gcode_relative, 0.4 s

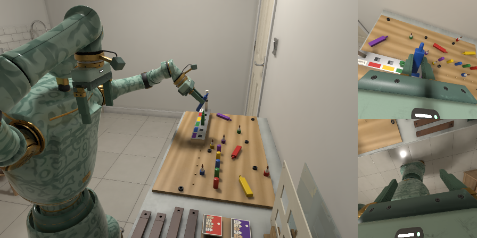R 378 -164 341, 0 0 -100, 0 -100 0, 110. L 604 337 197, 73 4 -68, 6 -100 1, 21. Base. Camera 710 -686 590, -19 88 -43, 98 20 -1

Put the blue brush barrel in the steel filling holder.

T2 G91 G1 X0.2 Y-8.5 Z-40.9 A0.9 B-15.5 C-1.5 S18.4
